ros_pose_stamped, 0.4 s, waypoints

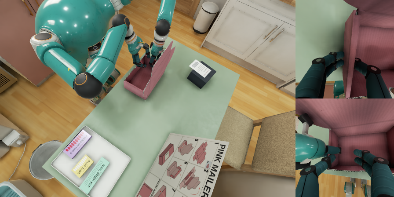R 450 44 113, 47 23 -85, 8 -97 -22, 46, tips 0 -32 146, 12 30 147, -12 32 147. L 471 115 32, 1 -13 -99, 4 -99 13, 6, tips 0 15 145, 12 -8 145, -12 -8 145. Base. Camera 684 -423 717, -15 41 -90, 84 53 10
right_pose: {position: {x: 0.4504, y: 0.0440, z: 0.1126}, orientation: {x: -0.963, y: -0.011, z: -0.245, w: 0.115}}
right_gripper: {position: 0.0457}
right_thumb: {thumb_x: 0.0000, thumb_y: -0.0317, thumb_z: 0.1457}
right_index: {index_x: 0.0115, index_y: 0.0298, index_z: 0.1465}
right_middle: {middle_x: -0.0115, middle_y: 0.0324, middle_z: 0.1474}
left_pose: {position: {x: 0.4713, y: 0.1145, z: 0.0317}, orientation: {x: 0.998, y: 0.021, z: 0.005, w: 0.066}}
left_gripper: {position: 0.0058}
left_thumb: {thumb_x: 0.0000, thumb_y: 0.0147, thumb_z: 0.1454}
left_index: {index_x: 0.0115, index_y: -0.0083, index_z: 0.1453}
left_middle: {middle_x: -0.0115, middle_y: -0.0082, middle_z: 0.1449}
base: {forward: 0.0000, left: 0.0000, turn_left: 0.000}

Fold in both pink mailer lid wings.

right_pose: {position: {x: 0.4821, y: -0.0122, z: 0.0825}, orientation: {x: -0.988, y: -0.021, z: -0.152, w: -0.001}}
right_gripper: {position: 0.0455}
right_thumb: {thumb_x: 0.0000, thumb_y: -0.0319, thumb_z: 0.1457}
right_index: {index_x: 0.0115, index_y: 0.0301, index_z: 0.1464}
right_middle: {middle_x: -0.0115, middle_y: 0.0304, middle_z: 0.1472}
left_pose: {position: {x: 0.4714, y: 0.1146, z: 0.0311}, orientation: {x: 0.998, y: 0.021, z: 0.003, w: 0.066}}
left_gripper: {position: 0.0000}
left_thumb: {thumb_x: 0.0000, thumb_y: 0.0094, thumb_z: 0.1433}
left_index: {index_x: 0.0115, index_y: -0.0052, index_z: 0.1442}
left_middle: {middle_x: -0.0115, middle_y: -0.0032, middle_z: 0.1429}
base: {forward: -0.0001, left: 0.0000, turn_left: 0.000}
